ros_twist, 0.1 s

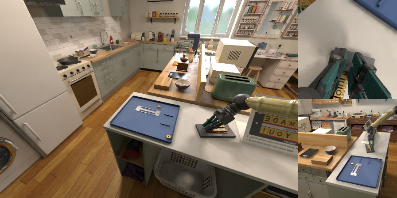R 616 -371 946, 0 54 -84, 100 0 -1, 13. Base. Camera 138 -2 1508, 81 0 -59, -1 -100 0

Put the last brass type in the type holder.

twist: {linear: {x: 0.004, y: -0.003, z: -0.012}, angular: {x: 0.00, y: 0.00, z: 0.00}}
gripper: {position: 0.009}
cmd_vel: {linear: {x: 0.000, y: 0.000}, angular: {z: 0.00}}
